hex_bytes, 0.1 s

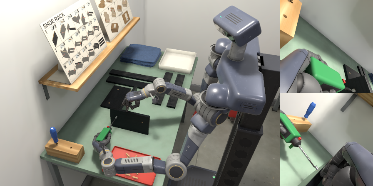R -68 949 1049, -38 92 -5, -92 -38 -10, 0, tips 21 44 80, 17 48 124, 6 44 75, -10 40 66, -22 39 60. L -183 994 898, 29 10 95, 93 -26 -26, 35, tips 13 -23 124, 20 -73 125, 4 -74 125, -13 -67 122, -28 -69 109. Base. Camera 1093, 0 62 79, 100 0 0

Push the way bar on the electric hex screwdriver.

800800800800800800FFF8008008008008008008008008008008008008008008007FF7FE7E0800800800CA180D806809800800800800800800800800800800800800800800800
